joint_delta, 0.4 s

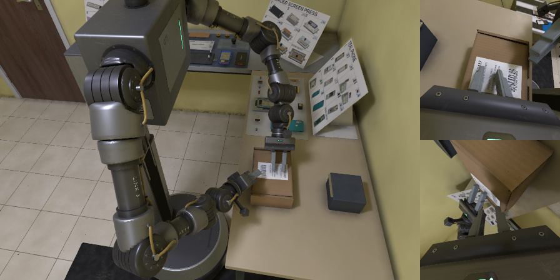R joints 10 41 -67 104 6 -3 -37, 392 -64 107, 53 78 -34, -53 -1 -85, 24. L joints 62 19 -110 82 -18 1 -126, 478 -5 85, 4 -71 -70, -100 -2 -3, 26. Torso joints 932. Base. Camera 376 -703 981, -15 67 -73, 99 16 -5

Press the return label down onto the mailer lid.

R481609521595503507532536 L498523496586502432512499 B500500500
